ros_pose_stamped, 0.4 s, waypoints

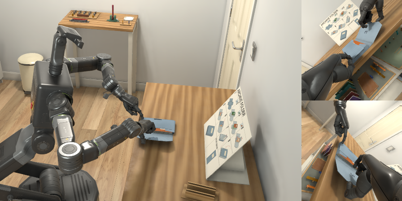R 469 -319 44, 38 9 -92, 54 79 30, 29, tips 16 16 107, 16 77 108, 6 44 74, -10 40 66, -21 39 60. L 465 -86 12, 18 -15 -97, -75 62 -24, 0, tips 33 -78 95, 29 -109 121, 5 -40 64, -10 -38 59, -22 -38 55. Base. Camera 11 -1590 1098, 29 80 -53, 95 -32 5
right_pose: {position: {x: 0.4690, y: -0.3195, z: 0.0440}, orientation: {x: 0.308, y: 0.930, z: 0.105, w: 0.171}}
right_gripper: {position: 0.0291}
right_thumb: {thumb_x: 0.0156, thumb_y: 0.0163, thumb_z: 0.1068}
right_index: {index_x: 0.0162, index_y: 0.0770, index_z: 0.1077}
right_middle: {middle_x: 0.0061, middle_y: 0.0438, middle_z: 0.0743}
right_ring: {ring_x: -0.0100, ring_y: 0.0401, ring_z: 0.0665}
right_little: {little_x: -0.0213, little_y: 0.0393, little_z: 0.0600}
left_pose: {position: {x: 0.4648, y: -0.0855, z: 0.0115}, orientation: {x: -0.424, y: 0.898, z: -0.107, w: 0.050}}
left_gripper: {position: 0.0000}
left_thumb: {thumb_x: 0.0327, thumb_y: -0.0782, thumb_z: 0.0947}
left_index: {index_x: 0.0286, index_y: -0.1095, index_z: 0.1214}
left_middle: {middle_x: 0.0052, middle_y: -0.0401, middle_z: 0.0639}
left_ring: {ring_x: -0.0097, ring_y: -0.0380, ring_z: 0.0590}
left_little: {little_x: -0.0219, little_y: -0.0378, little_z: 0.0547}
base: {forward: 0.0000, left: 0.0000, turn_left: 0.000}

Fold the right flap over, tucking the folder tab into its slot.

right_pose: {position: {x: 0.4843, y: -0.2860, z: 0.0897}, orientation: {x: 0.304, y: 0.937, z: 0.068, w: 0.159}}
right_gripper: {position: 0.0274}
right_thumb: {thumb_x: 0.0163, thumb_y: 0.0172, thumb_z: 0.1059}
right_index: {index_x: 0.0163, index_y: 0.0771, index_z: 0.1077}
right_middle: {middle_x: 0.0063, middle_y: 0.0434, middle_z: 0.0739}
right_ring: {ring_x: -0.0098, ring_y: 0.0402, ring_z: 0.0660}
right_little: {little_x: -0.0214, little_y: 0.0393, little_z: 0.0597}
left_pose: {position: {x: 0.4639, y: -0.0851, z: 0.0051}, orientation: {x: -0.423, y: 0.900, z: -0.094, w: 0.045}}
left_thumb: {thumb_x: 0.0329, thumb_y: -0.0777, thumb_z: 0.0951}
left_index: {index_x: 0.0298, index_y: -0.1026, index_z: 0.1236}
left_middle: {middle_x: 0.0052, middle_y: -0.0398, middle_z: 0.0639}
left_ring: {ring_x: -0.0097, ring_y: -0.0375, ring_z: 0.0597}
left_little: {little_x: -0.0218, little_y: -0.0373, little_z: 0.0553}
